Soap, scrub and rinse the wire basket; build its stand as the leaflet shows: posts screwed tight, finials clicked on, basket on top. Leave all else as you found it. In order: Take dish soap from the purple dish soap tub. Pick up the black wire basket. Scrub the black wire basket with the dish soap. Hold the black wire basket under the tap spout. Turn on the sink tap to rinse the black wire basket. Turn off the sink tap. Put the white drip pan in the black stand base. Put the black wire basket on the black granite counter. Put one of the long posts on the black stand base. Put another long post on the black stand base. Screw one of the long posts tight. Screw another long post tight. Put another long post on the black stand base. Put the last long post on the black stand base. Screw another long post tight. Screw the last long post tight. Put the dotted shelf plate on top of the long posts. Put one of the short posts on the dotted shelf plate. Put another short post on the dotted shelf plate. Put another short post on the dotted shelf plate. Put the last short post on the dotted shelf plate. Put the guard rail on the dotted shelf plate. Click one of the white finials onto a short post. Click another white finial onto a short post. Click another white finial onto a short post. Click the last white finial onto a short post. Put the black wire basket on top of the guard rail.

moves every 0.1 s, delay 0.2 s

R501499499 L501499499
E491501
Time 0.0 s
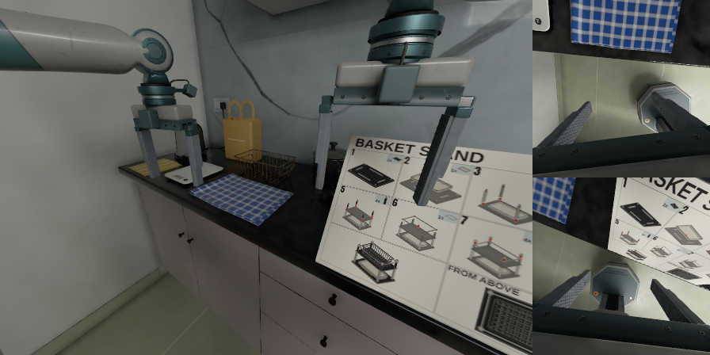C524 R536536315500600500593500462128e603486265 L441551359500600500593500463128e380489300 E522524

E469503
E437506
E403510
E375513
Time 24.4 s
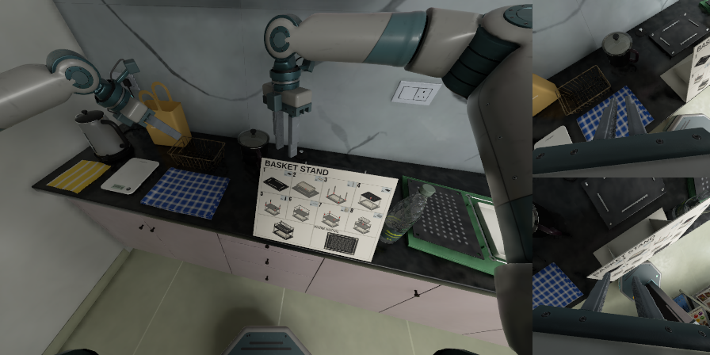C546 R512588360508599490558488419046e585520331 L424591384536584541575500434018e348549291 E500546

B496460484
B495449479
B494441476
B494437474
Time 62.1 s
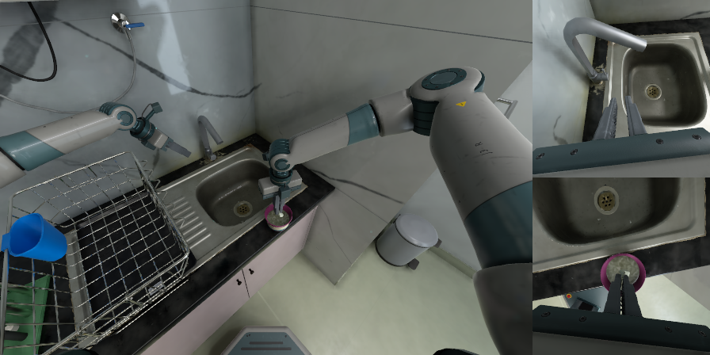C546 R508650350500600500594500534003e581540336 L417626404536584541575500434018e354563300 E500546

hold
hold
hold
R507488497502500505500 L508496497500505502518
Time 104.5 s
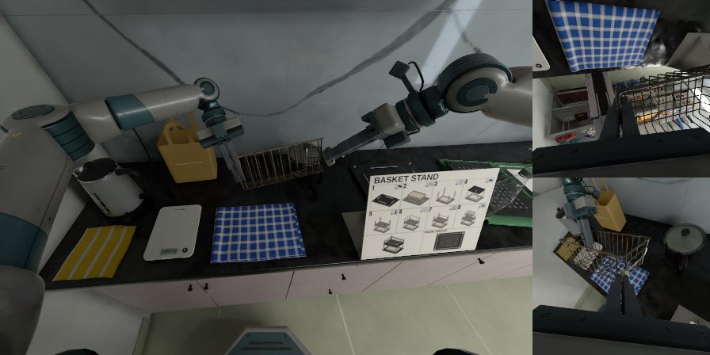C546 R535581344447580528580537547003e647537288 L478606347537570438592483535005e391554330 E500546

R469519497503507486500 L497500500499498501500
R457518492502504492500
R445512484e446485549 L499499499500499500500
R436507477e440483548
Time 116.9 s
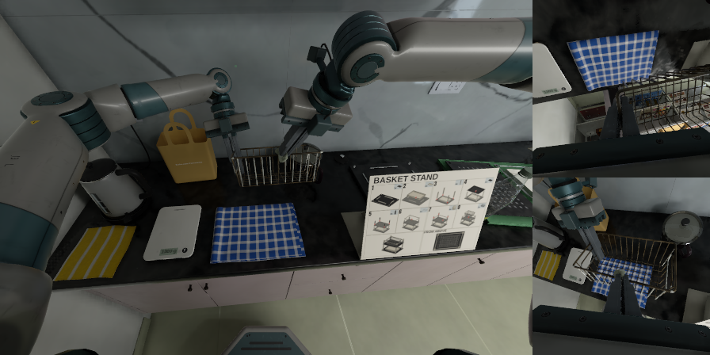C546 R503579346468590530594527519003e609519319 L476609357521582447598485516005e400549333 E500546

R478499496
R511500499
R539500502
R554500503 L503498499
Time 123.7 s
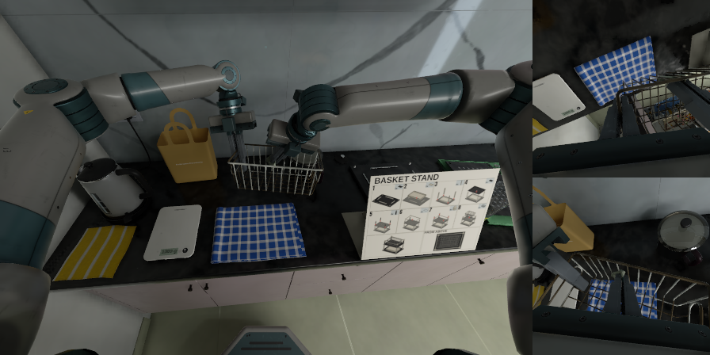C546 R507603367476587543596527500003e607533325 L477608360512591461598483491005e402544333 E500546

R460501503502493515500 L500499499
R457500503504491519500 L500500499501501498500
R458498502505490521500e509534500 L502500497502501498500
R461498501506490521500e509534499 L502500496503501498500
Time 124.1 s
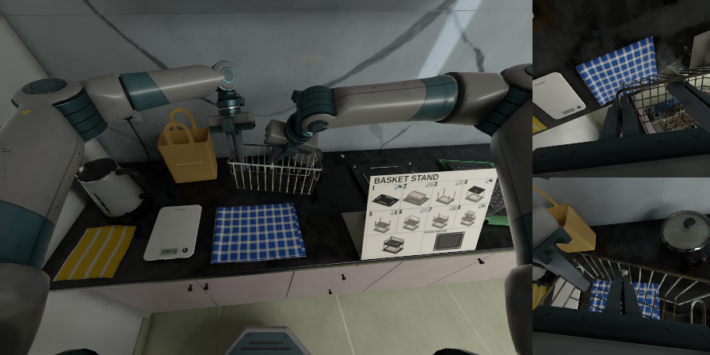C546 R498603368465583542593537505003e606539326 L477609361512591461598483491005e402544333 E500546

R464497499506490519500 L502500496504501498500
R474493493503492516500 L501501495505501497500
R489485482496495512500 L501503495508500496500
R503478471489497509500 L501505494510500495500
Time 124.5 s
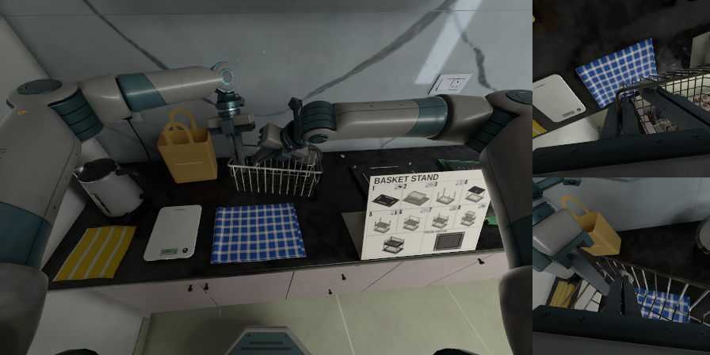C546 R486603368444571542582555517003e608548326 L477609360513593465598482490005e399544333 E500546

R512473463484498507500 L501506494511500495500
R512476466485498506500 L501505494509500496500
R508484477
hold
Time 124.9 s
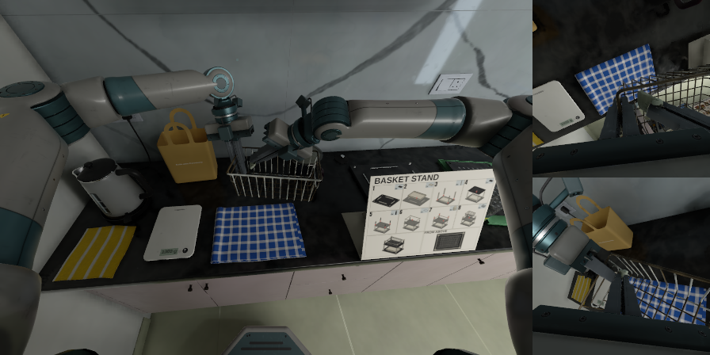C546 R488595359436570531576564511003e615546322 L477612358517596476597479487005e393544330 E500546

hold
hold
L500498498
hold
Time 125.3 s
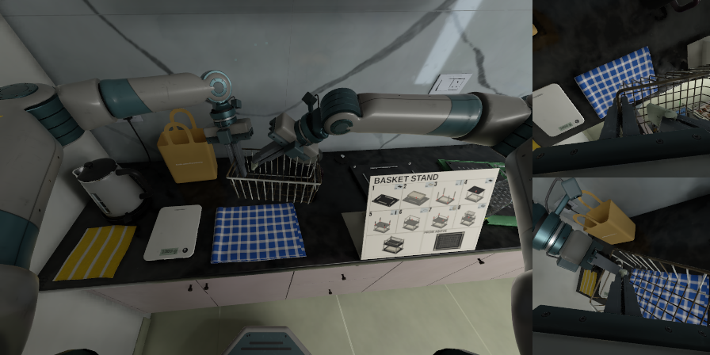C546 R489594356434570527575566509003e616545321 L477612358518596478597479487005e392544330 E500546

hold
hold
R500499498 L501498498
Re500497500
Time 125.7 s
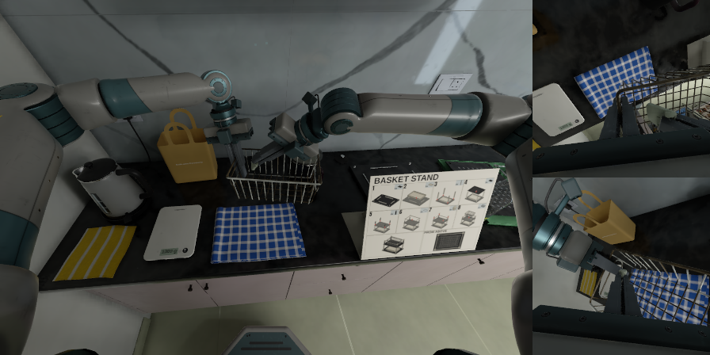C546 R489594356434570527575566509003e616545321 L477612358518596478597479487005e392544330 E500546

hold
L500498498
hold
hold
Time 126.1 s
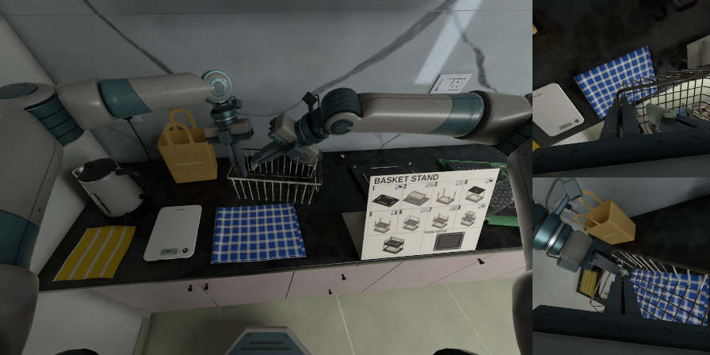C546 R489594356434570527575566509003e617544321 L478612358518596478597479487005e392544330 E500546

R491495490496500502500 L500499498502499499500
R482490481492500504500 L500500497504499498500
R474486474488500506500 L500501497504500498500
R470486474486500507500 L500501497503500498500
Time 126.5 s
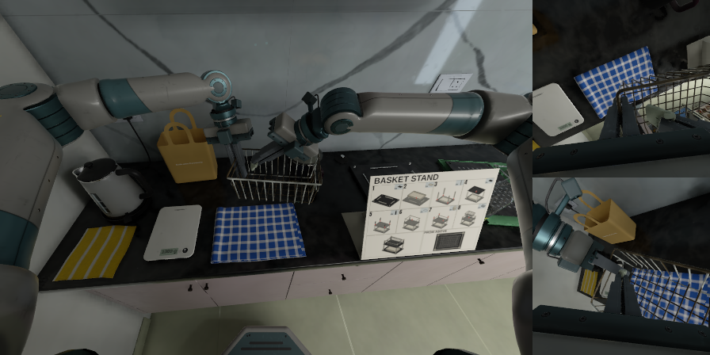C546 R487593354433570525573568506003e615544321 L478612358518596480597479487005e391544329 E500546

R470496481487500507500 L500500498502500498500
R471507491491500507500
R479512506
R487511514500500503500
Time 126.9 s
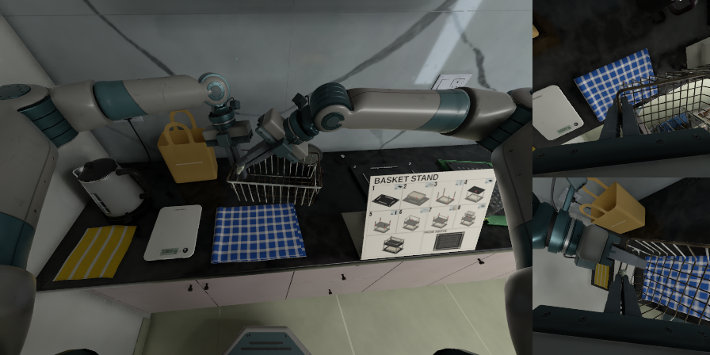C546 R478591348428568515568573496003e610546325 L478613357520597483597478487005e390544329 E500546

R493505504500500502500e495506503 L500499498
R495501485498500501500e496502502
R494498469496500501500e499500501
R494498465495500501500e498498501
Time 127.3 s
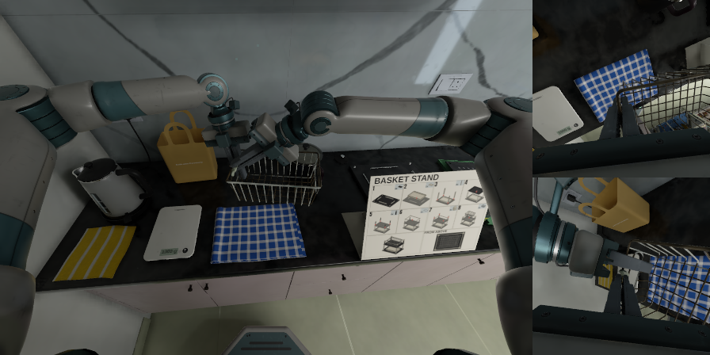C546 R474594349426566514566575495003e608549326 L478613357520596483596477486005e389545328 E500546

R497499483498500501500e499501500
R500500507501499500500
R503501526504499499500
R504500531505499499500
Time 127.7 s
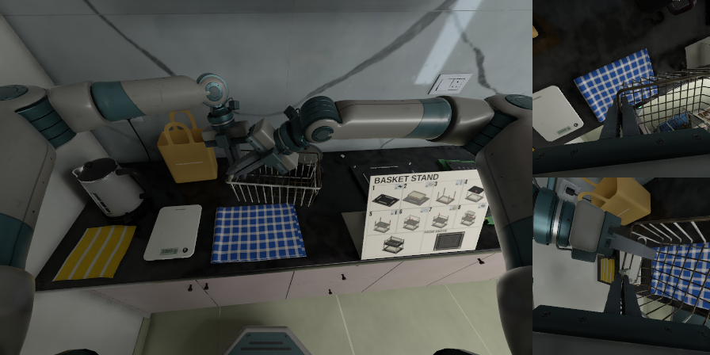C546 R473592344426566512566575493003e607548327 L478612357520596483596477486005e389544328 E500546

R502499513503500500500
R498498489500501501500
R496496470497501501500
R495496465496501501500
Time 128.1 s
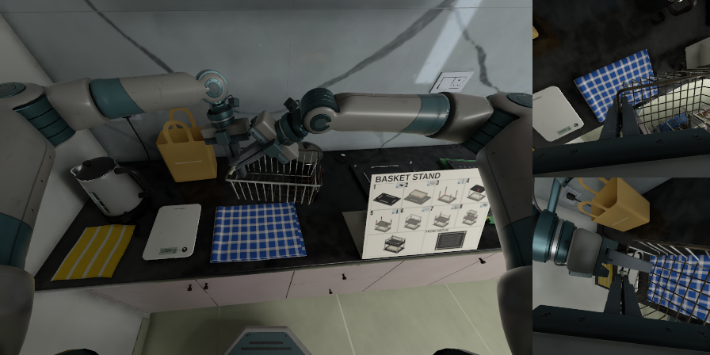C546 R474592349426566514566575495003e607548326 L478611357520596483596477487005e389544328 E500546

R497497483498500501500e499498501
R500499507501499500500 L501499499
R503501527504499500500
R504502532505499500500
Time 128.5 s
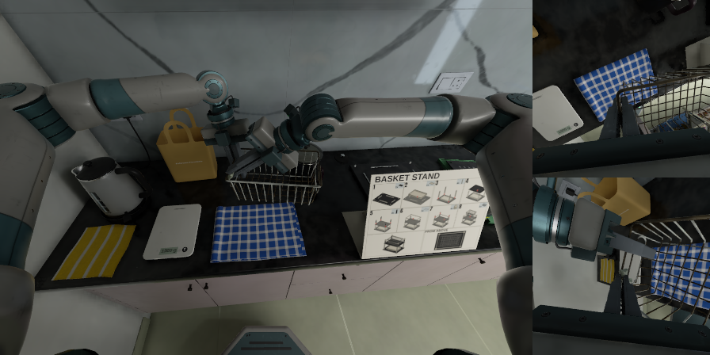C546 R473593343426566513566575493003e607549327 L478613357520596483596477486005e389545328 E500546

R502500514502500500500
R499498490499501500500
R496496470496501501500
R495496466496501501500
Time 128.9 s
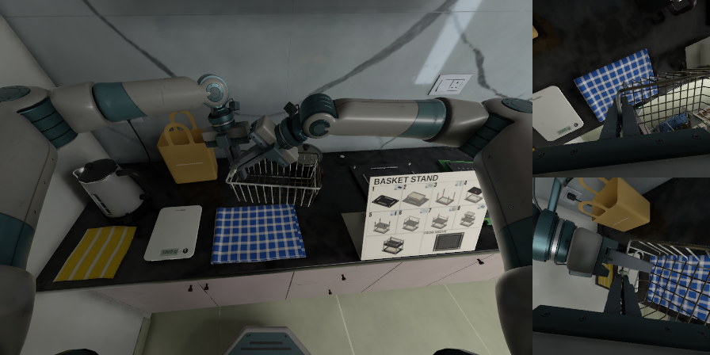C546 R474595349426566513566575495003e607550326 L478614357520596482596477486005e389545328 E500546

R497498485498500501500
R501501509502499500500e500501500
R507511517e505507498
R512521511e510513495
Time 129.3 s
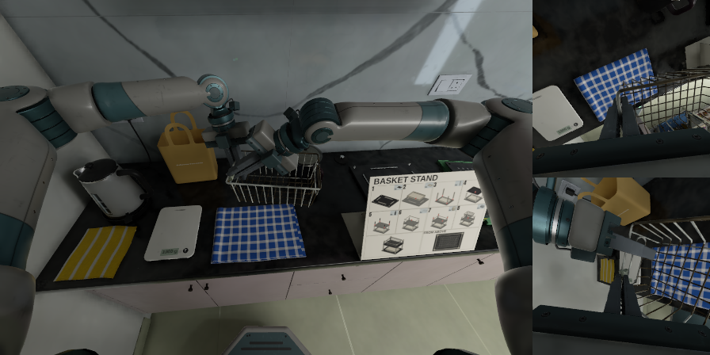C546 R473594344426566512566575493003e607550327 L478613357520596483596477486005e389545329 E500546

R513531501e510521494
R512537497e508523495
R508532506502500499500
R506526513503500499500
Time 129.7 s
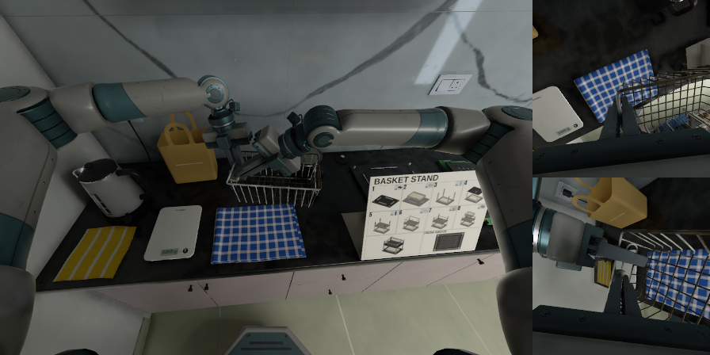C546 R477602347426566513566575495003e610555325 L478614357520597483597478486005e389545328 E500546

R503515508
R500508494500501500500
R498502481498501500500
R497500477497501500500
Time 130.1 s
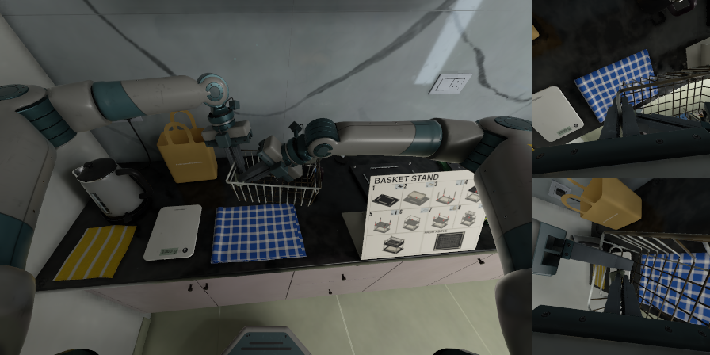C546 R478608349426566514566575496003e612558324 L478613357520597483597478486005e389544328 E500546

R498500488498500500500
R499500503500499500500
R501501516502499500500
R501501519503499499500
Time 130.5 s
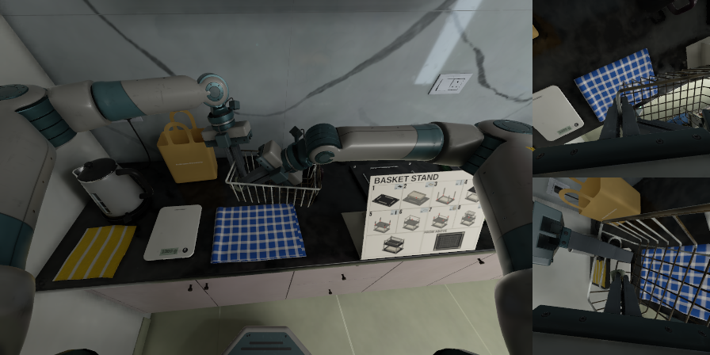C546 R478608345426566514566575494003e612559324 L477613357520597483597478486005e389544329 E500546

R500500508502500499500e497497502
R498498493500501500500e499497501
R496497481498501500500
R496497477497501501500
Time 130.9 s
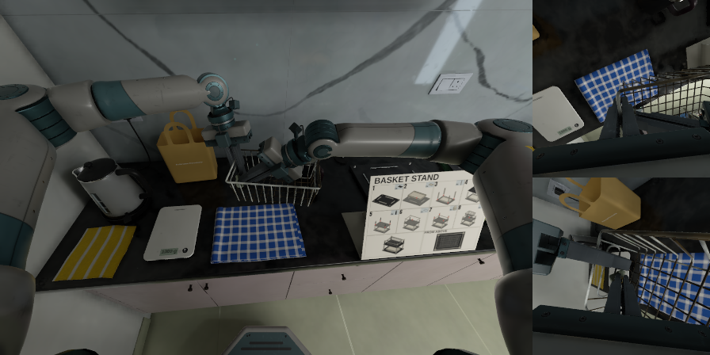C546 R478609349426566514566575496003e611558324 L477613357520597483597478486005e389544328 E500546

R497499489498500500500
R499500503500499500500
R501500516502499500500
R502500519503500500500
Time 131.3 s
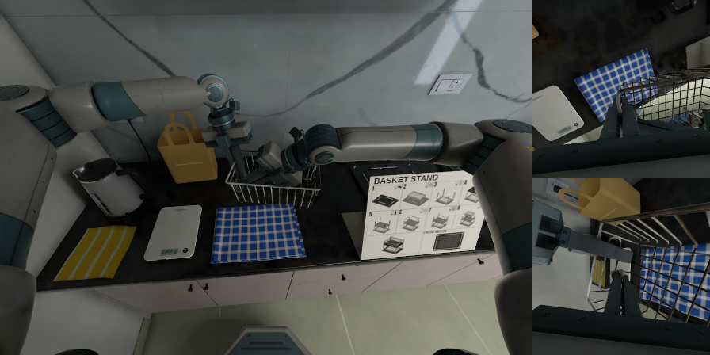C546 R478609345426566514566575494003e611559324 L477613357520597483597478486005e389545329 E500546

R500499508
R498499494500501500500
R496498481498501500500
R496498478497500501500
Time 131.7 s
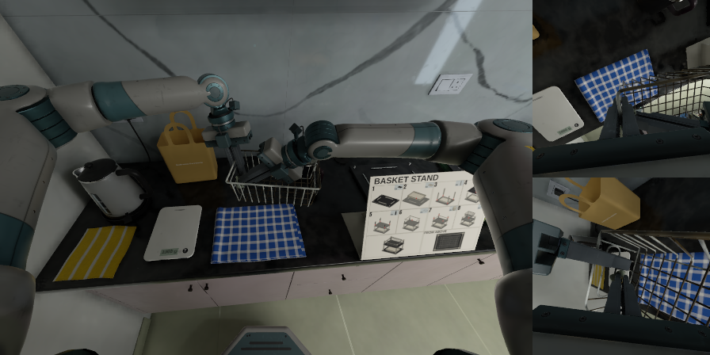C546 R478609349426566515566575496003e611559324 L477613357520597483597478486005e389545328 E500546

R497498489499500501500
R499500503501499501500e498497501 L502498500501500499500
R501500516504499500500e499497501
R501500519505500500500e500496501 L502498500502500500500
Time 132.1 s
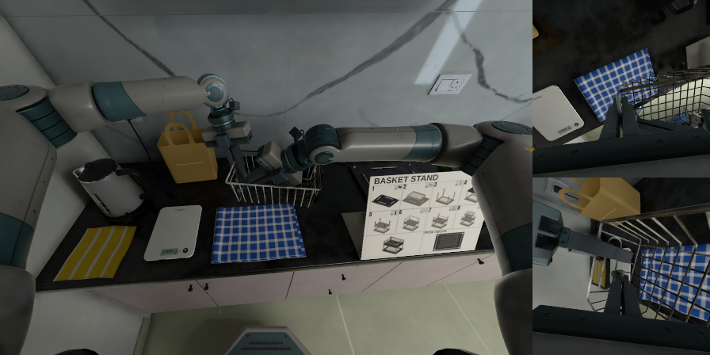C546 R478609345426566514566575494003e612560324 L477613357520597483597478486005e389545328 E500546

R499500504e501505500 L501498500503500500500
R497500487503501501500e501509499 L501498499504500500500
R496499481e501510499
Re500505500 L502498499
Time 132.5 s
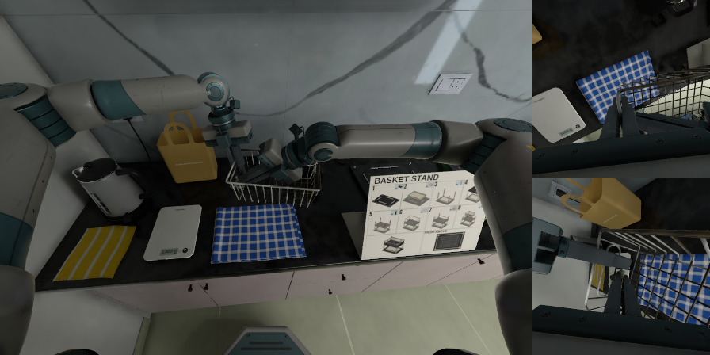C546 R478609348426565516566575498003e612560324 L477613358518597486597479485005e389544328 E500546

R497499492500500501500 L502498500501499499500
R498500496
L501498500
hold
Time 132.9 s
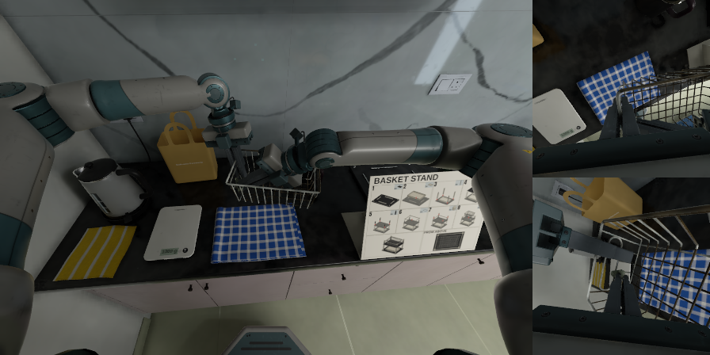C546 R478609345426564518565576498003e612561324 L478613358518598488597480484005e389543328 E500546

hold
hold
hold
R507505502497501494500 L501498500502500500500
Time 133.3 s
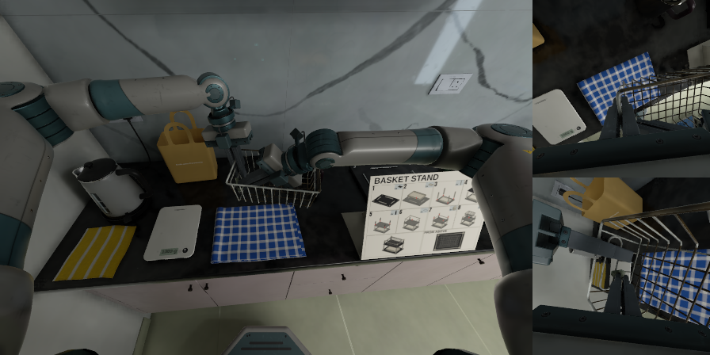C546 R478609345425564518565576498003e612561324 L478613358518598488597480484005e389543328 E500546

R516510506494502488500 L501497501505500500500
R525513508493503482500 L501497502507501501500
R532512507495503478500 L501497502508501501500
R536509503497503476500e489463506 L501497501507502501500
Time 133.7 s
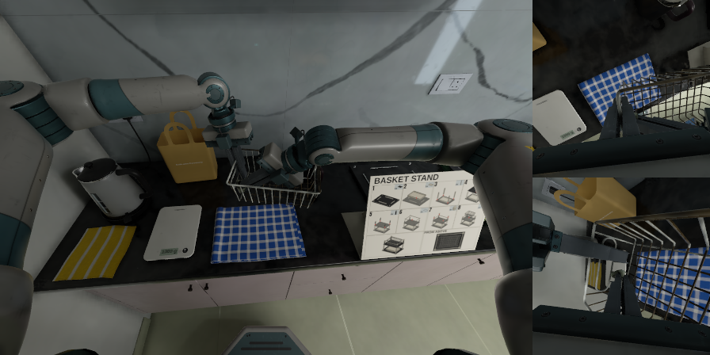C546 R482612347432572516572569493003e611557324 L478612359517598493597482483005e389542328 E500546

R539506499499503475500e488461505 L500498500505501500500
R542505495498504474500 L499498500503501500500
R544503493498503474500
R557506491497503472500 L495499501501501501500
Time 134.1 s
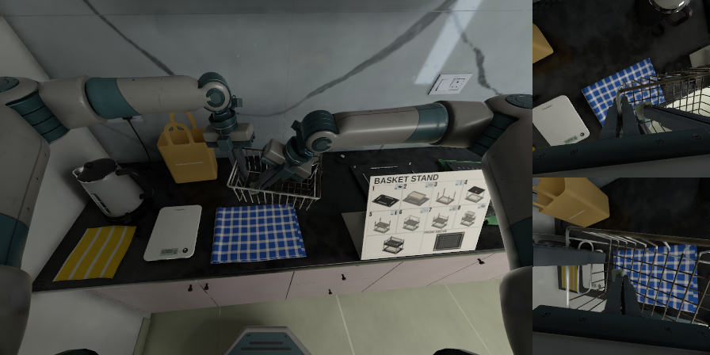C546 R493614348453587515587549489003e608545326 L479612359518598499597483481005e388541328 E500546

R564504489497502474500
R569505487496503475500e508476492
R564504488496503479500e509480491
R531503497498502489500
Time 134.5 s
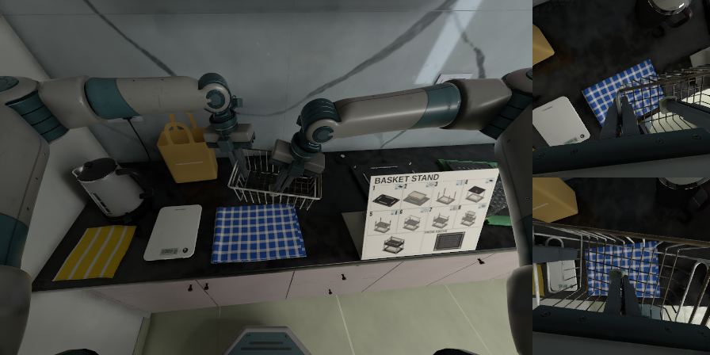C546 R511615345479597514596523485004e609535324 L479612359516599501597485481005e389541328 E500546

R491501507501500501500
R455498516504498512500
R438496521506497519500 L498497499499501498500
R437495518506497524500e492526508
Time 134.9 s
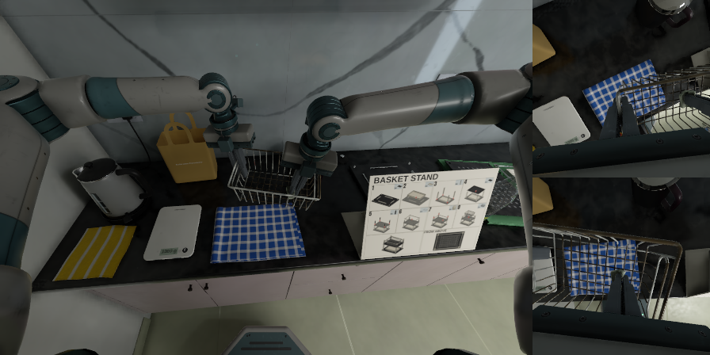C546 R515615346484598513597518484003e608534325 L477612360514599501597486480005e389541328 E500546

R444495514506497526500
R453496509506497526500
R458496507506497527500
R462496505505497525500 L504497497
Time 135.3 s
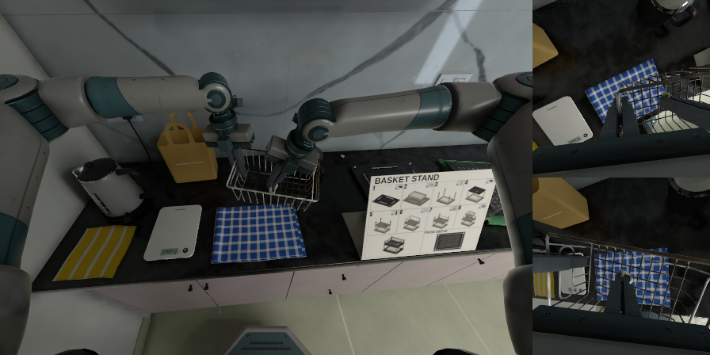C546 R497614351460590518590542489003e607542326 L477612360514599501597487480005e389540328 E500546

R468496504504498522500
R485499502502499510500
R504500501500501498500
R520501499499502486500e491477504
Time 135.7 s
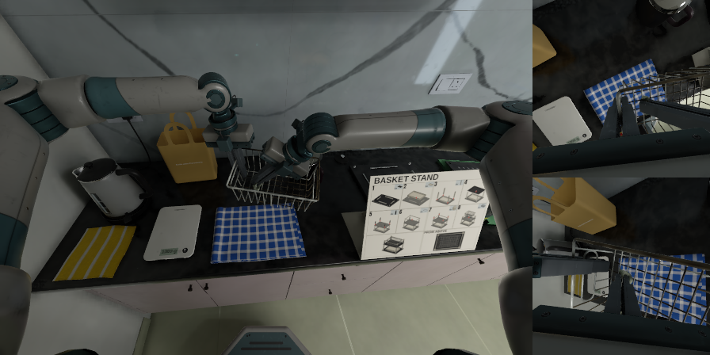C546 R487613353441578520578562493003e610552325 L477613360514599501597486480005e389541328 E500546

R529503498498503480500e489469505
R536503498497503477500e485465505
R541503497497503475500
R551503495496503475500
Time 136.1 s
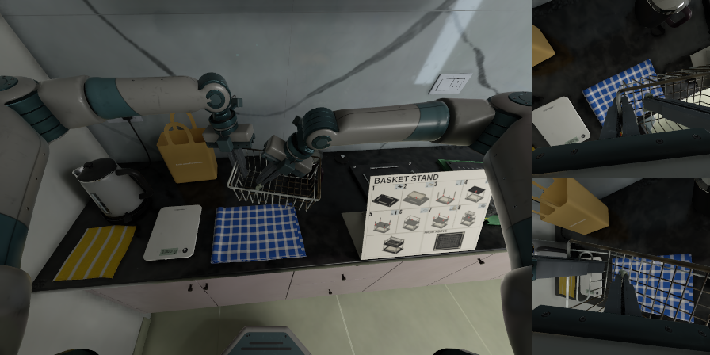C546 R495614353455587520588547490003e608544326 L478612360515599501597485480005e389541328 E500546

R562504491496504475500
R566503489496503477500
R564502488496503478500e507479492
R543488489496502482500
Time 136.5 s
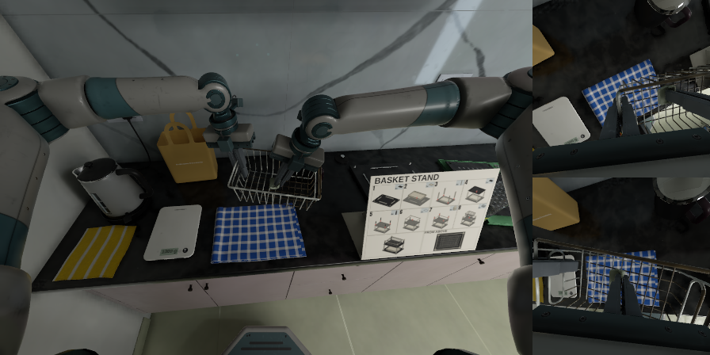C546 R512614351479596518596524486003e609535324 L479612359516599501597484480005e389541328 E500546

R519470491497502486500 L497495500
R499454494497501491500 L498494499499500500500
R491450495497501494500 L498494499499500502500
R491462496 L500495498499500503500
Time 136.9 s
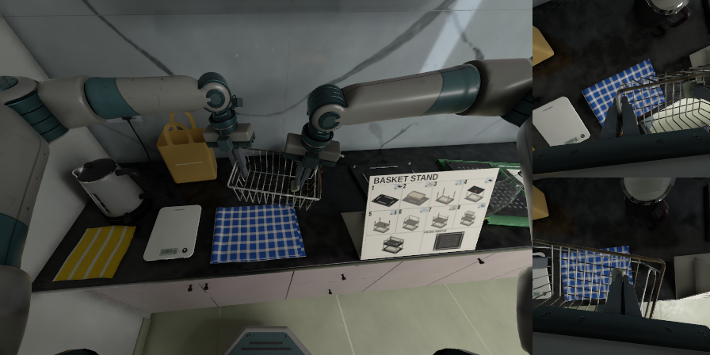C546 R522608349496599514598507483003e607526323 L478612360516599500597485480005e388541328 E500546

R496479497
hold
hold
hold
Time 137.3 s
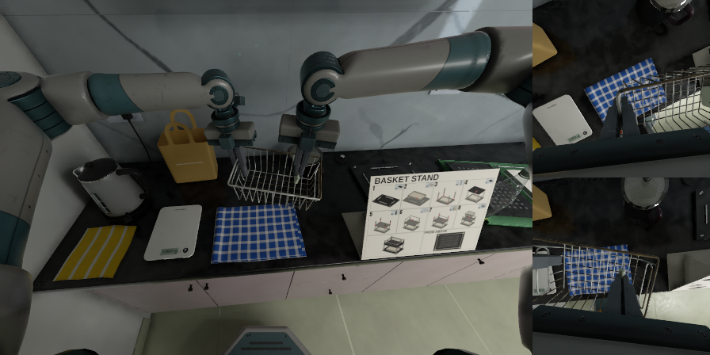C546 R520598348498599512598504482003e604520323 L478611359512599499597488480005e391539329 E500546

hold
hold
hold
R500499499 L500499499
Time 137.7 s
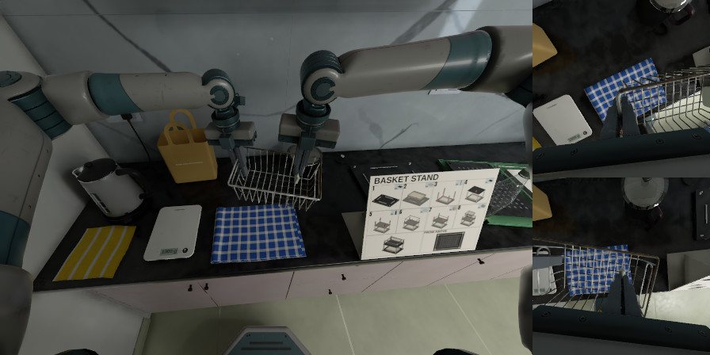C546 R520598348498599512598504482003e604520323 L478611359512599499597488480005e391539328 E500546

R500499500
hold
hold
hold
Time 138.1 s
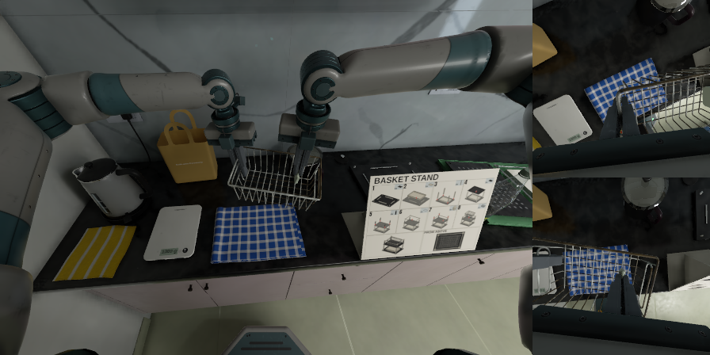C546 R520598348498599512598504482003e604520323 L478611360512599499597488480005e391539329 E500546

R511489495498501495500 L501496499499500501500
R522478492496501490500 L502493498499500503500
R533470490493502484500e491474494 L504490498498499505500
R538473489492502481500e488476496 L504489497498499506500
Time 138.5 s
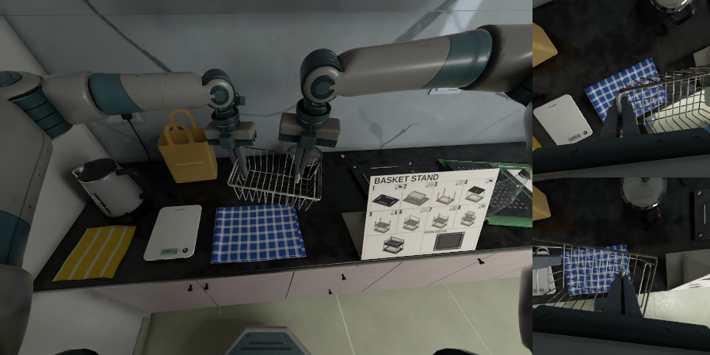C546 R523596348502599511598500481003e604518322 L478610360511599499597489480005e392539329 E500546

R538488491493502481500e487484499 L504490498498500505500
R533506492494501483500 L502492499498500504500
R521519484495501489500 L502494499
R508522474495500495500
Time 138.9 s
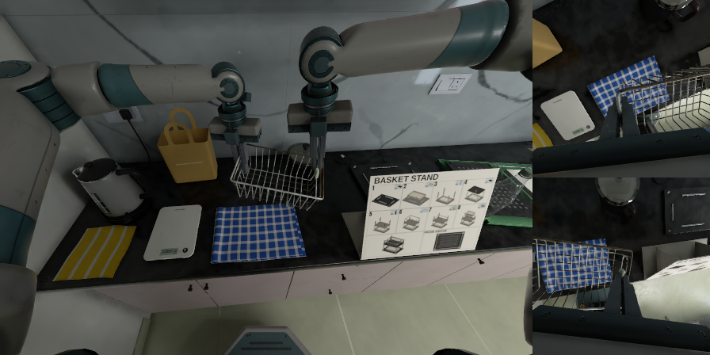C546 R535590345522598502596479480003e601512321 L479608359504600497598495481005e397536331 E500546

R498516460495499499500
R494509455494499501500
R497503476497500501500
R502500506500501500500 L500497499499499498500
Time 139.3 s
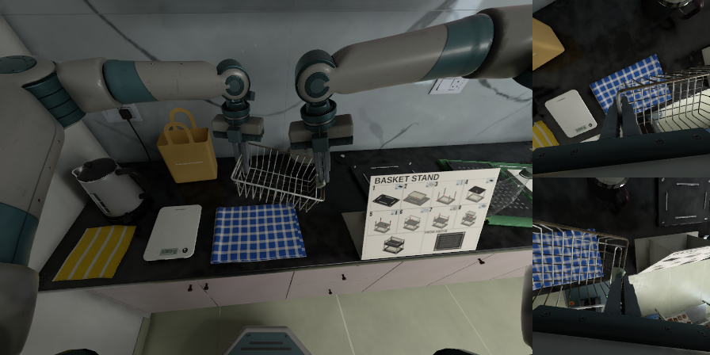C546 R536596335526597498595474482003e600514322 L479607359501600497598498480005e399534331 E500546

R507498535504501499500
R510498550507501498500e499502502
R511497554509501498500e498501502
R510497546508501498500e497500502
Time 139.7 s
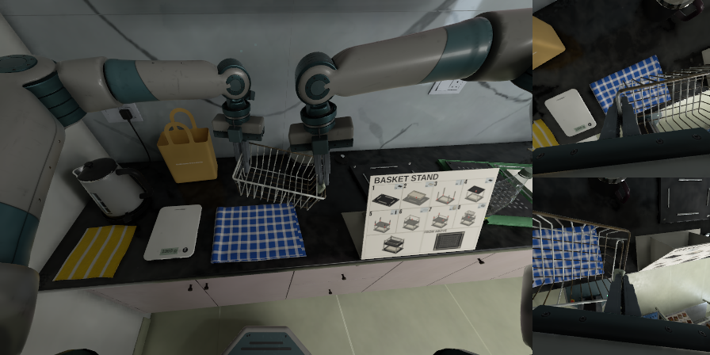C546 R537596341526597499595474481003e601515322 L480607360502600496598498482005e399534331 E500546

R505497518504501499500
R500499488500500500500 L499498496500502499500
R495501463496499500500
R492502449493499501500
